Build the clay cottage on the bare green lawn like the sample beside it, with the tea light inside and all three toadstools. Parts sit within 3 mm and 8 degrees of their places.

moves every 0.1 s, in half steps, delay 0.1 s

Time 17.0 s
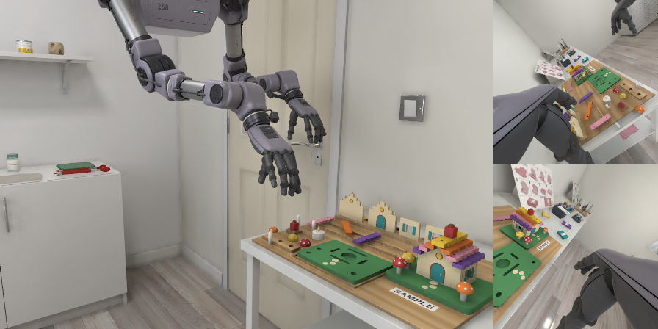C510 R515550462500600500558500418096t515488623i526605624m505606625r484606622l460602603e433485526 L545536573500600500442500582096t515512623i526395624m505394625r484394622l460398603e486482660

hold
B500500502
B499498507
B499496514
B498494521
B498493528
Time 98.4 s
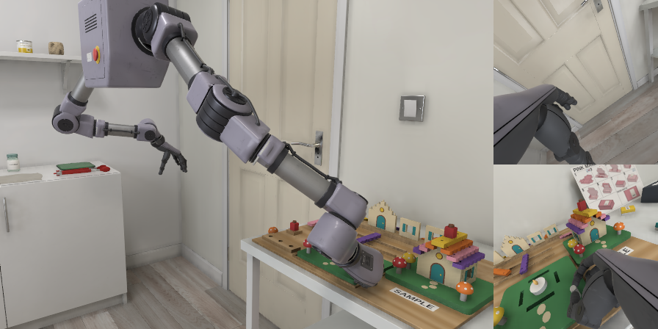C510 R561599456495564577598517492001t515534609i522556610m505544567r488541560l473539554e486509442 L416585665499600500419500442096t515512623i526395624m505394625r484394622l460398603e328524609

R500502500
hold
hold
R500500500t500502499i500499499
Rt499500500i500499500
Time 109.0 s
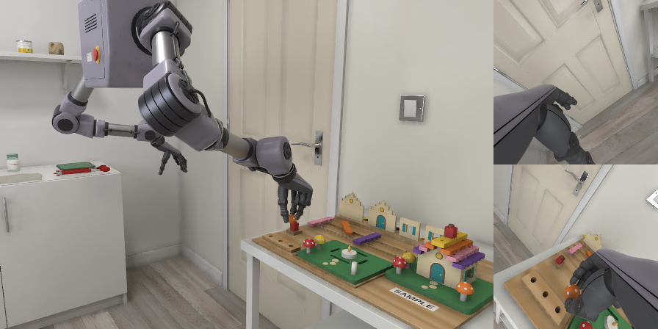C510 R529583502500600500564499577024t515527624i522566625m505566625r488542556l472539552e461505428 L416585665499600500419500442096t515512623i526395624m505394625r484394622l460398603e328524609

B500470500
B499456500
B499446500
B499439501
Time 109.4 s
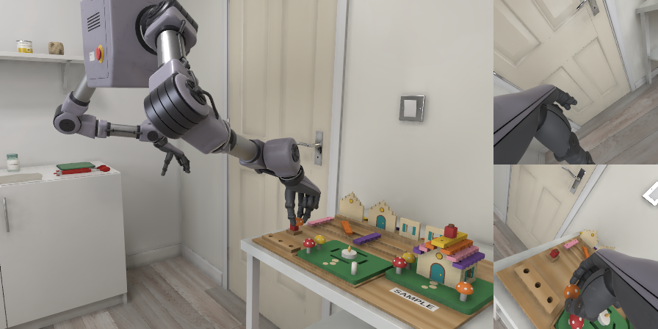C510 R536583491500600500564499577024t515527624i522566625m505566625r488542556l472539552e470505415 L423585655499600500419500442096t515512623i526395624m505394625r484394622l460398603e337524596

B499435501
B499436500
B499440500
B499448500
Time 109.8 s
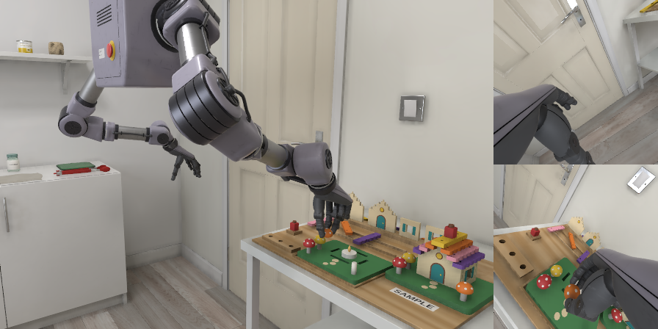C510 R550583472500600500564500577024t515527624i522566625m505566625r488542556l472539552e482505398 L437585635499600500419500441096t515512623i526395624m505394625r484394622l460398603e349524579

B500456501
B500470500
B500485500
hold
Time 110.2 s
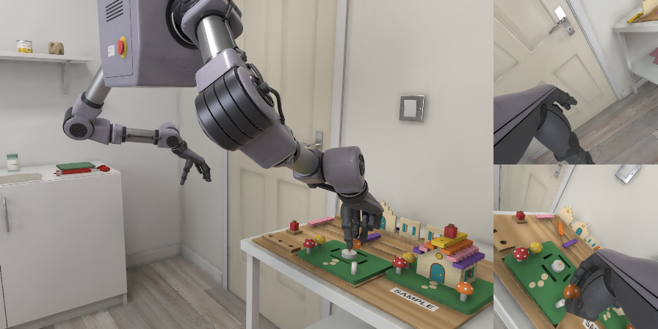C510 R561582456500600500564500577024t515527624i522566625m505566625r488542556l472539552e493505383 L448585619500600500419500441096t515512623i526395624m505394625r484394622l460398603e360524563

hold
hold
hold
hold
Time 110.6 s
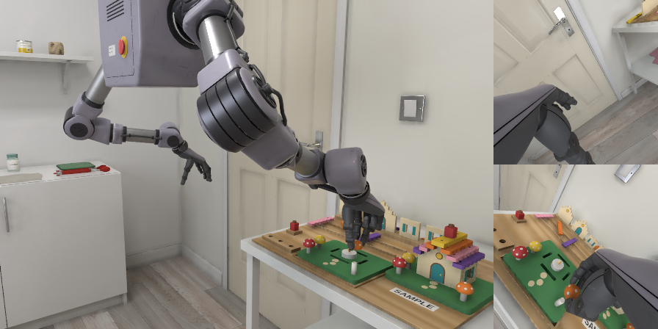C510 R561583456500600500564499577024t515527624i522566625m505566625r488542556l472539552e493505382 L448585620499600500419500441096t515512623i526395624m505394625r484394622l460398603e360524563

hold
hold
R499504498
R500512497
R500528497
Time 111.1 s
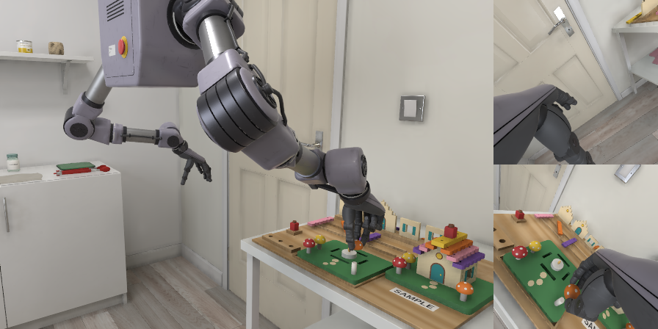C510 R561583456500600500564499577024t515527624i522566625m505566625r488542556l472539552e493506383 L448585619499600500419500441096t515512623i526395624m505394625r484394622l460398603e360524563

R500540497
R500534500
R498518501
R500506500
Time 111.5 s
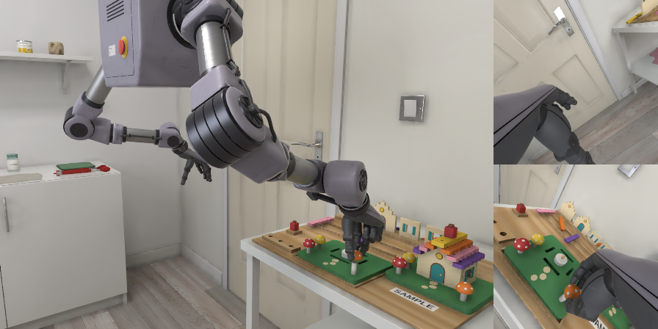C510 R561590456500600501564499577024t515527624i522566625m505566625r488542556l472539552e488513387 L448585619499600500419500441096t515512623i526395624m505394625r484394622l460398603e360524563

hold
hold
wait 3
R500502500
hold
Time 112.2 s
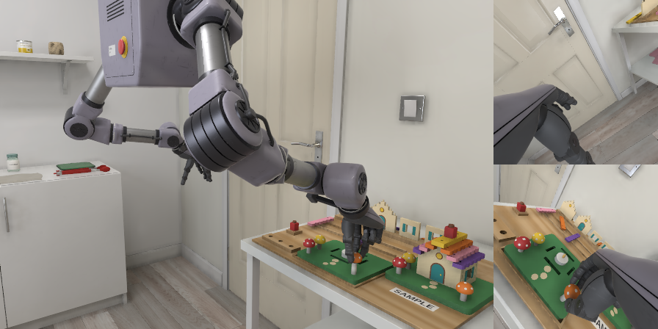C510 R561590456500600500564499577024t515527624i522566625m505566625r488542556l472539552e488513387 L448585619499600500419500441096t515512623i526395624m505394625r484394622l460398603e360524563

R500504500
R500504500
R498506501
R500506503
